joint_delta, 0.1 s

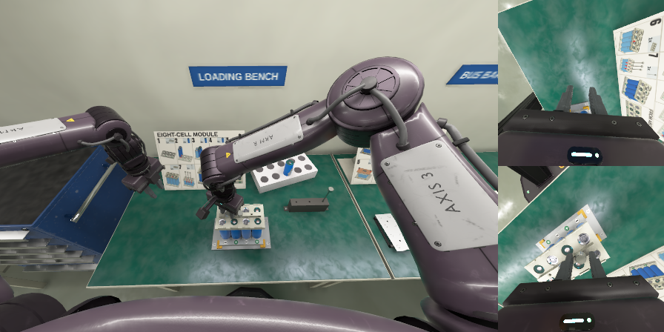R joints 111 -12 -124 91 -51 20 -141, 398 96 179, 0 0 -100, 43 90 0, 30. L joints 121 64 -132 106 -73 8 22, 447 358 226, 0 0 -100, 96 -27 0, 31. Torso joints 879. Base. Camera 135 8 737, 66 3 -75, 5 -100 0

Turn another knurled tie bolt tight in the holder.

R500499500499499502500470 B500500500
